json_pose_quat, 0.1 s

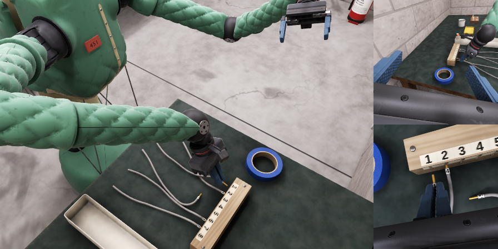R 764 -271 37, 49 -7 -87, -15 -99 0, 5. L 833 122 318, 21 -96 -18, -94 -15 -31, 110. Camera 881 -738 875, -28 56 -78, 89 45 1
{"right": {"position": [0.764, -0.271, 0.037], "rotation": [0.018, 0.964, -0.075, 0.254], "gripper": 0.005}, "left": {"position": [0.833, 0.122, 0.318], "rotation": [0.318, 0.514, -0.570, 0.557], "gripper": 0.110}}

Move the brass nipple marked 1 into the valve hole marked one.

{"right": {"position": [0.768, -0.273, 0.030], "rotation": [0.019, 0.964, -0.074, 0.255], "gripper": 0.000}}
